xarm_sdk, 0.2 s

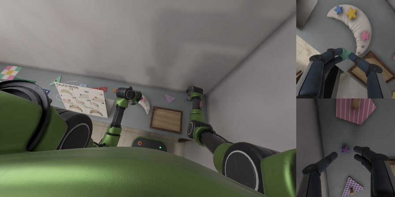R 627 -286 54, 1 -11 -99, -99 -11 1, 40, tips 0 -29 145, 12 28 147, -12 28 147. L 418 176 201, 6 11 -99, 60 -80 -6, 14, tips 0 16 145, 12 -15 146, -12 -14 146. Base. Head 11 64. Camera 93 12 985, 43 8 -90, 19 -98 0
right.set_servo_cartesian([626.5, -286.4, 54.3, 179.7, -6.2, -83.9])
right.set_gripper_position(267)
right.move_thumb(0.0, -28.8, 145.1)
right.move_index(11.5, 27.6, 146.7)
right.move_middle(-11.5, 28.3, 146.7)
left.set_servo_cartesian([417.9, 175.8, 201.5, -176.8, -6.6, 36.8])
left.set_gripper_position(95)
left.move_thumb(0.0, 16.4, 145.2)
left.move_index(11.5, -15.2, 146.1)
left.move_middle(-11.5, -14.4, 146.1)
base.move(0.0, 0.0, 0.0)
head.move(11.1, 64.1)

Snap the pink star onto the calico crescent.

right.set_servo_cartesian([626.7, -286.3, 54.1, 179.6, -6.2, -83.9])
right.set_gripper_position(266)
right.move_thumb(0.0, -28.7, 145.2)
right.move_index(11.5, 27.4, 146.7)
right.move_middle(-11.5, 29.1, 146.8)
left.set_servo_cartesian([430.8, 122.5, 157.9, -175.4, 2.4, 41.3])
left.set_gripper_position(0)
left.move_thumb(0.0, 3.1, 140.1)
left.move_index(11.5, -4.0, 141.9)
left.move_middle(-11.5, -2.8, 141.4)
